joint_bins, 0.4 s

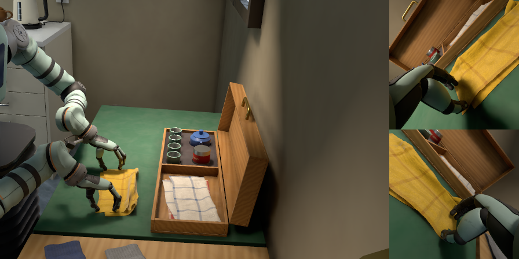R joints 25 40 -47 123 26 -90 87, 439 -137 796, 17 2 -98, 98 8 18, 34, tips 13 19 104, 18 66 106, 3 66 106. L joints 38 36 -64 122 32 -112 118, 418 89 797, 17 1 -98, -98 -8 -17, 35, tips 12 -19 105, 18 -66 105, 3 -66 105. Torso joints 238. Base. Camera 630 -1145 1483, 3 92 -40, 100 0 8

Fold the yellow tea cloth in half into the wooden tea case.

124 129 128 132 126 126 129 147 128 124 128 128 128 128 128 128 128 125 127 128 132 127 124 129 156 128 132 127 128 128 128 128 128 128 128 128 128 128
